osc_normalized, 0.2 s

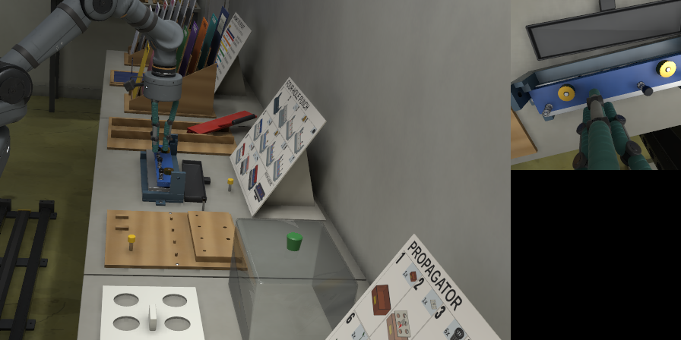R 515 358 76, 0 0 -100, 50 -87 0, 20. Base. Camera 392 -1521 742, 19 92 -35, 98 -16 12

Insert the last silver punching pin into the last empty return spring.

[0.015, -0.030, 0.106, 0.000, 0.000, 0.000, 0.68, 0.000, 0.000, 0.000]
